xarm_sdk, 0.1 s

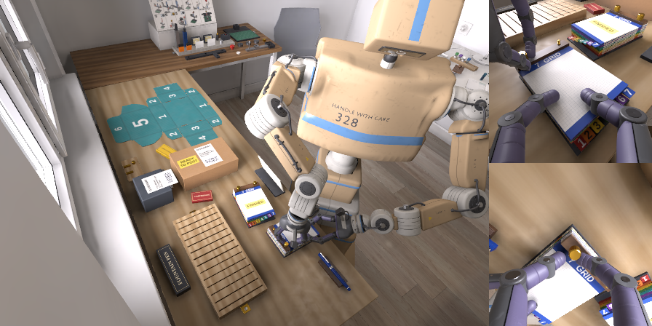R 422 -157 54, -1 0 -100, 4 -100 0, 11, tips 0 -14 145, 0 14 146. L 350 -94 45, 10 -87 -49, -99 -11 0, 25, tips 0 20 146, 0 -21 146. Base. Camera 926 -234 914, -68 -13 -72, -25 96 7
right.set_servo_cartesian([422.2, -156.8, 53.7, 179.8, 0.4, 2.3])
right.set_gripper_position(73)
right.move_thumb(0.0, -13.7, 145.1)
right.move_index(0.0, 13.7, 145.6)
left.set_servo_cartesian([349.5, -94.2, 44.9, 179.5, -60.6, -83.1])
left.set_gripper_position(166)
left.move_thumb(0.0, 20.2, 145.8)
left.move_index(0.0, -21.1, 146.4)
base.move(0.0, 0.0, 0.0)

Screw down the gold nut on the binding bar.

right.set_servo_cartesian([423.0, -156.2, 54.3, 180.2, 0.1, 31.3])
right.set_gripper_position(124)
right.move_thumb(0.0, -16.9, 146.3)
right.move_index(0.0, 18.4, 146.9)
left.set_servo_cartesian([348.1, -92.5, 39.1, 179.5, -59.8, -83.0])
left.set_gripper_position(165)
left.move_thumb(0.0, 21.6, 146.1)
left.move_index(0.0, -19.3, 146.1)
